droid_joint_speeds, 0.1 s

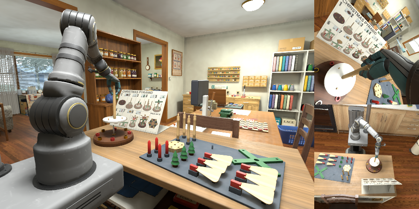R joints -17 17 31 89 -46 61 73, 474 269 1113, 1 0 -100, 98 -19 1, 9, tips 13 28 105, 20 49 106, 5 50 106. Torso joints 578. Base. Camera -141 -425 1190, 82 54 -16, 55 -83 0

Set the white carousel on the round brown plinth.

[-0.06, 0.05, -0.02, 0.06, -0.07, -0.05, 0.12, 1.00, 0.000, 0.000, 0.000, 0.000, 0.000, 0.000, 0.000, 0.000, 0.000, 0.000, 0.000, 0.000, 0.00]
